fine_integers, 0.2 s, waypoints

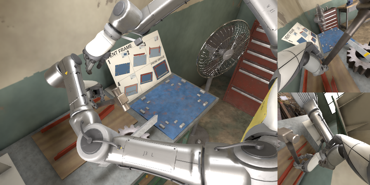R 686 151 382, 42 -3 -91, 7 100 0, 15, tips 15 30 134, 18 73 135, 7 48 68, -11 46 60. L 705 149 174, -26 2 -97, 6 100 0, 5, tips 16 -36 134, 17 -66 135, 7 -48 67, -11 -47 60. Base. Camera 177 543 834, 44 -58 -68, -79 -61 0
68588,15086,38209,902,27065,-178,1490,1516,2975,13390,1802,7350,13519,708,4821,6812,-1092,4613,6009,70455,14867,17370,-922,-28783,-138,525,1614,-3568,13375,1668,-6593,13521,715,-4833,6735,-1112,-4707,5999,0,0,0

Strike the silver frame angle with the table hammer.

68374,15104,38198,982,27085,-139,2552,1415,2117,13387,1703,8209,13517,707,4769,7429,-1091,4502,6576,70405,14950,17666,-919,-28789,-60,0,2085,-7473,11427,2457,-2862,11470,705,-4749,6874,-1110,-4648,6035,-13,40,-8
